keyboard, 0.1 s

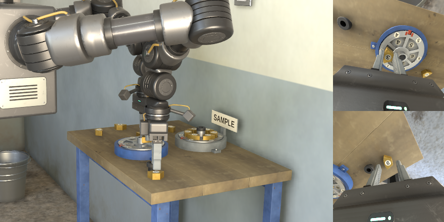R -15 454 1412, 0 100 -1, 9 -1 -100, 42. L -49 434 1611, 0 100 0, -47 0 88, 25. Base. Camera 500, 1 22 98, 100 -3 0

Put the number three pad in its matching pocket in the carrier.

L> f5 x6
